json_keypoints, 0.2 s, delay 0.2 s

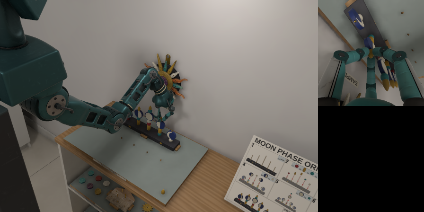R 608 -105 155, 1 0 -100, -43 90 -1, 9, tips 0 -13 152, 11 6 152, -12 7 151. Base. Camera -302 -552 952, 72 37 -58, 50 -86 8
{"arm": {"points": [605.8, -104.7, 275.0, 613.9, -118.2, 155.1, 601.3, -91.7, 154.9], "thumb": [0.0, -13.1, 151.7], "index": [10.7, 6.2, 151.6], "middle": [-11.6, 6.7, 151.5]}, "base": [0.0, 0.0, 0.000]}

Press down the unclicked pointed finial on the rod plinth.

{"arm": {"points": [607.5, -105.3, 258.5, 611.9, -114.1, 138.5, 603.2, -96.1, 138.5], "thumb": [0.0, -0.1, 144.7], "index": [-6.4, -3.9, 140.3], "middle": [5.5, -3.3, 141.1]}}
